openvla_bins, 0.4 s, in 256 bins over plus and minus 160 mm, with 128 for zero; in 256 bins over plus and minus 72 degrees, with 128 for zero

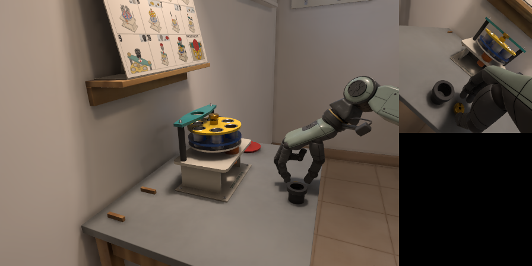R 269 118 714, 1 94 34, -95 -10 31, 33, tips 19 30 148, 30 82 150, 8 82 150, -13 49 80. Camera 397, -6 -94 -32

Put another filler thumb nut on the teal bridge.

129 140 132 128 128 128 57 128 132 129 127 124 128 128 123 128 128 128 128
